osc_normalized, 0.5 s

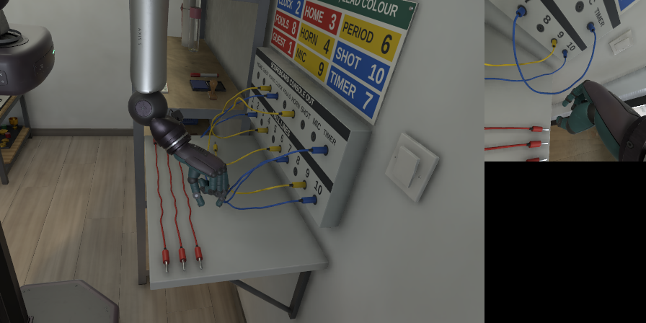R 492 -223 143, 8 -26 -96, 93 -33 17, 13, tips 15 27 125, 15 67 125, 6 43 74, -10 40 66, -21 39 59. Base. Camera 350 -807 607, 28 81 -51, 96 -25 13

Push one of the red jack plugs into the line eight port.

[-0.089, 0.008, -0.341, -0.411, 0.221, 0.298, 0.73, 0.000, 0.000, 0.000, 0.000, 0.000, 0.000, 0.000, 0.000, 0.000, 0.000, 0.000, 0.000, 0.000, 0.000, 0.000, 0.000, 0.000, 0.000]
